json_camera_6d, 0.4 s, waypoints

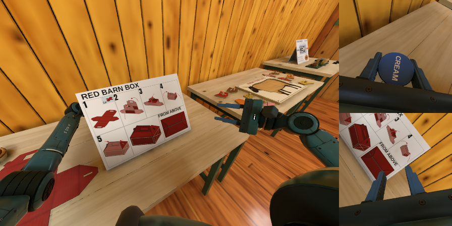R 187 -4 436, -83 -17 53, 16 -99 -6, 40. L -332 -19 696, 34 -5 94, 92 24 -32, 55. Base. Camera 1263, 0 -81 -59
{"right": {"position": [0.187, -0.004, 0.436], "rotation": [-0.531, -0.030, -0.847, 0.157, -0.986, -0.063], "gripper": 0.040}, "left": {"position": [-0.332, -0.019, 0.696], "rotation": [0.209, -0.969, -0.129, 0.916, 0.240, -0.322], "gripper": 0.055}, "base": [0.000, 0.000, 0.000]}

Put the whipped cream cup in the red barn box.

{"right": {"position": [0.187, -0.004, 0.436], "rotation": [-0.531, -0.030, -0.847, 0.156, -0.986, -0.064], "gripper": 0.040}, "left": {"position": [-0.370, -0.029, 0.634], "rotation": [0.219, -0.967, -0.130, 0.909, 0.251, -0.332], "gripper": 0.045}, "base": [0.000, 0.000, 0.000]}
